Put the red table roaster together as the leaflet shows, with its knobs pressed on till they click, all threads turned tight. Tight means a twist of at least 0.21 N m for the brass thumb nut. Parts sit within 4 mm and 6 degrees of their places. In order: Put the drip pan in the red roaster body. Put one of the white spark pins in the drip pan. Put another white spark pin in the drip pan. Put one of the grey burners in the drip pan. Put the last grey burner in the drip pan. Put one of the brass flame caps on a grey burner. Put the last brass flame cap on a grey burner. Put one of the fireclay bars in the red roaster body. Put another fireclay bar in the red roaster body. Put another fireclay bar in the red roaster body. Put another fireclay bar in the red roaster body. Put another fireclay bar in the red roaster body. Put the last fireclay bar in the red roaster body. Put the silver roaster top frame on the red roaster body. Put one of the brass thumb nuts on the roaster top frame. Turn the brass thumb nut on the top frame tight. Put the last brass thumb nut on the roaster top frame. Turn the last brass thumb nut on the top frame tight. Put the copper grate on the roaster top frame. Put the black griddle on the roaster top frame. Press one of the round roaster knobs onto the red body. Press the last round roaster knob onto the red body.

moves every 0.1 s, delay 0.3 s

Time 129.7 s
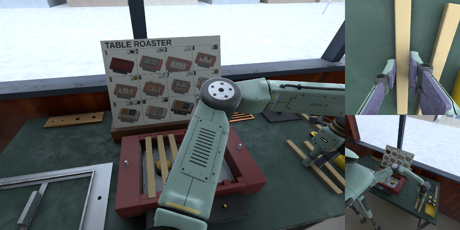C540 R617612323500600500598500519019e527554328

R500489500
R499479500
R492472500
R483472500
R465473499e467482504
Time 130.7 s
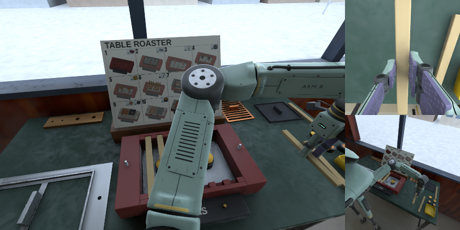C540 R603596322501600501598499519019e513546329

R438483498e442496492
R439483498e443498489
R437482498499501501500e443501485
R439482498e446504483
R440483499e448506480
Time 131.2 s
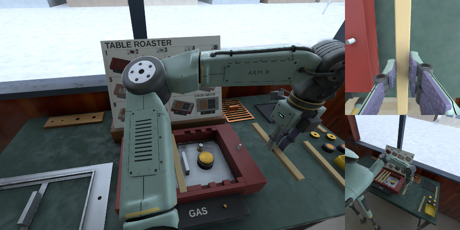C540 R572587321501600501598499518019e482541328

R438484499e449509477
R437490498e447509471
R441500498500501501500e449504463
R452514499e456505464
R466526499e467505469
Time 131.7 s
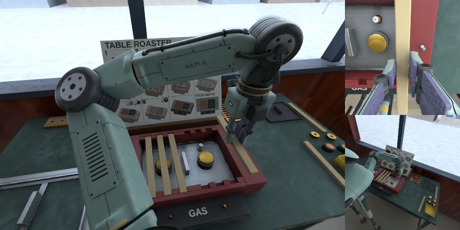C540 R538577321501600500598499517019e452544319

R482531500499500501500e479506481
R493527500e490508493
R498516500
hold
hold
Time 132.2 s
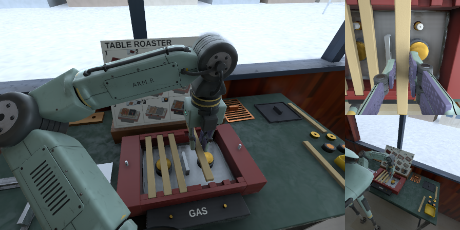C540 R517586320500600500599500517019e431548303

hold
hold
R500502500
R500504500
R500505500
R500504500
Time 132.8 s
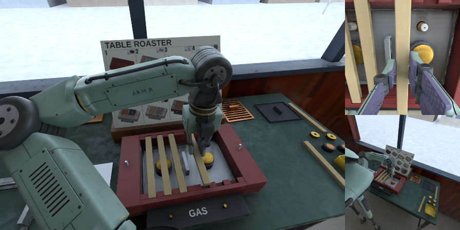C540 R516590320500600500599500517019e430549303

R500505500
R500505500
R500504500500499500500
R500502500500498500500
R500501500500501500500
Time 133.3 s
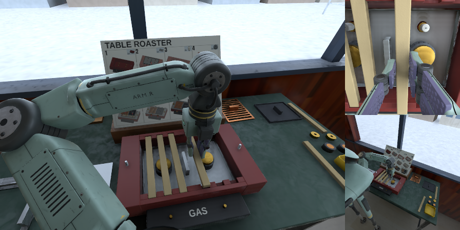C540 R516593320500600500599500517019e430551303

R500501500500503500500
R500501500500501500500
hold
R500502500500499500500
R500503500
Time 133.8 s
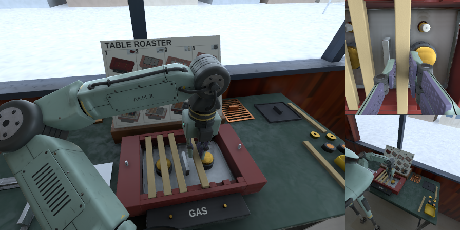C540 R516594320500600500599500516019e430552303

R500504500
R500504500
R500504500
R500504500
Re499498498
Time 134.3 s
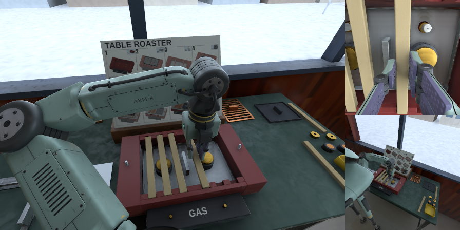C540 R516596320500600500599500517019e429552303

hold
hold
hold
R500500500
hold
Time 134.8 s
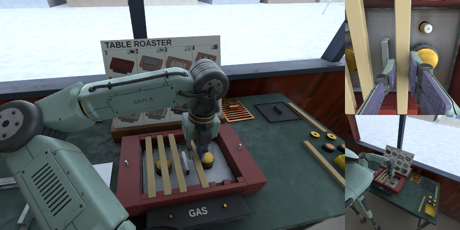C540 R516596320500600500599500517019e429552303

hold
hold
R500500500500500500510
R500500500500500500508
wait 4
R500490500
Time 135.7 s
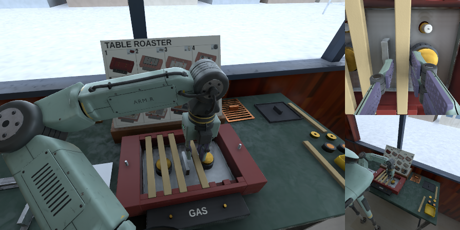C540 R516596320500600500599500517027e429552303

R501479500
R503468500e505484499
R508464500500500500511e511478501
R526472500500501500500e525476513
R547484501e540475525
R560498501500502500500e551479532
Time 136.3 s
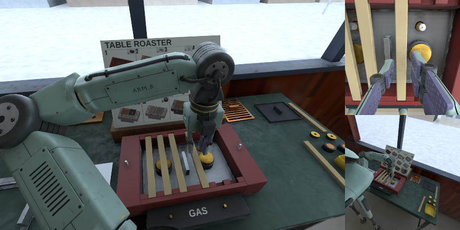C540 R517586320500600500599500517027e431548303

R563507501500502500500e556496540
R563511500e559503538
R564513501500501499500e560504532
R564513501500502499500e562512529
R564513501
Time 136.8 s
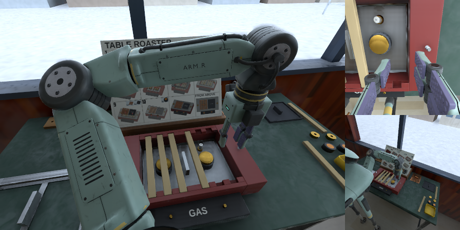C540 R544582320500600500599501514038e452539316

R565514501501502499500
R564514500e561502508
R565514500501502499500e562504504
R564513502e560507500
R564514501500502499500e561508495
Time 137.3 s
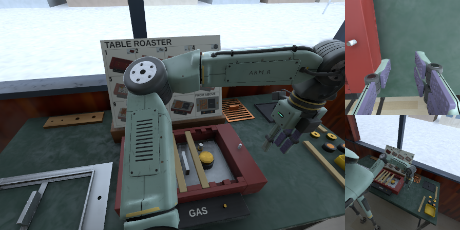C540 R578588320499600499599501511038e486542329

R563514501e559510491
R563513501501501499500e558513487
R562513501501502499500e559513482
R550512501e547511482
R535509501
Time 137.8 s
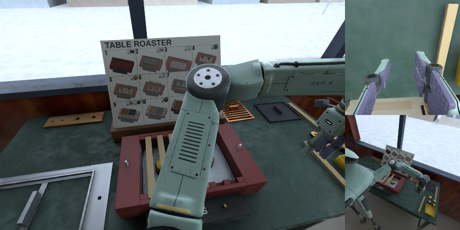C540 R612595321499600499600501508038e519546328

R518505502
hold
hold
hold
R500515501
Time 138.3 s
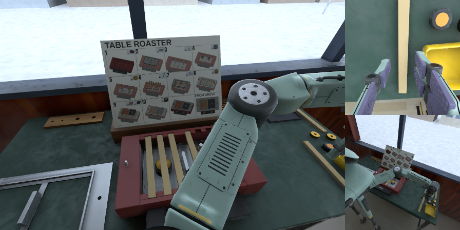C540 R631599321499600499600501507038e542551319

R500528501
R500532501e496514506
R500526500e497509504
R500515500
hold
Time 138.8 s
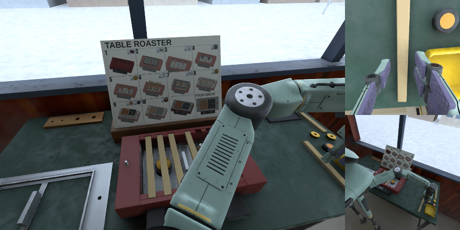C540 R631607321500600500600500507038e541554321

hold
R500499500500501499470
hold
R500500500500500500500
hold
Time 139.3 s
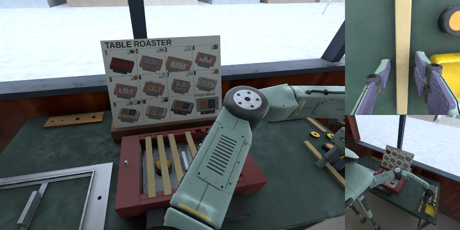C540 R631612321500600500600500507038e541557322

hold
hold
hold
hold
hold
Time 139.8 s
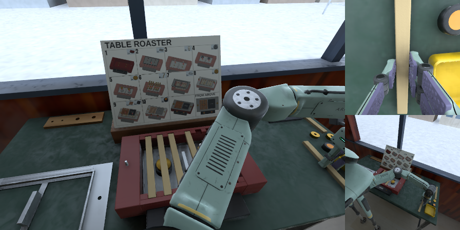C540 R631612321500600500600500506020e541557322

hold
R500490500
R499480501
R493473500
R484473500
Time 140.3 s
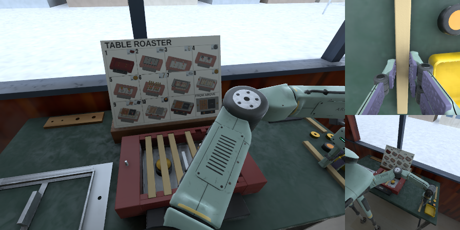C540 R631612321500600500600500506019e540557322

R466475500500499500500e468481510
R451479500500498500500e453481515
R441482501e444484516
R439484501499498501500e442488513
R438486500e443489508
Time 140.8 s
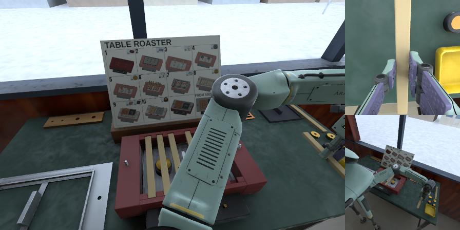C540 R621598321501600501600499507019e533550324

R439486500499498502500e443491504
R439486500e443494501
R438487500499498501500e441495497
R438487500e441497493
R438486500499498501500e442499490
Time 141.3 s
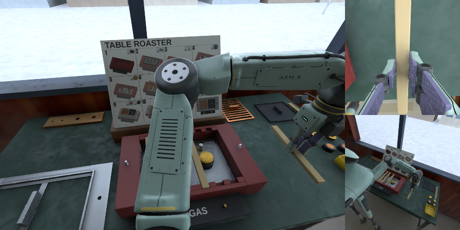C540 R589590322501600501599499511019e502543330

R440486500e445502487
R438487500500498501500e444504483
R439490500e446508480
R439493500499498501500e447512478
R446502500e453516479
